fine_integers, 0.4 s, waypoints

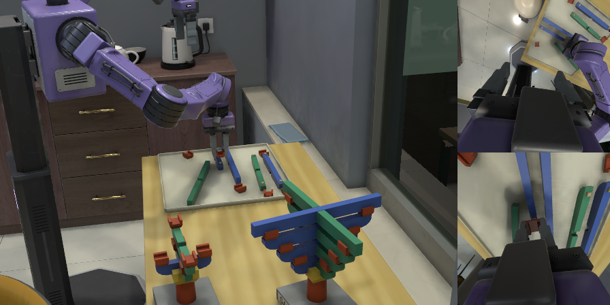R 446 -230 71, 0 0 -100, 97 -25 0, 26. L 421 -54 402, 0 0 -100, 0 -100 0, 94. Base. Camera -189 -1789 772, 36 85 -39, 91 -41 -4
44613,-23029,7122,-24821,-19212,-5,2590,42095,-5358,40199,31414,25,11,9400,0,0,0

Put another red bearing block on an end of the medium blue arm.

44636,-23038,4770,-24821,-19206,-2,40,42088,-5335,40210,31413,28,14,9400,1,-1,-9
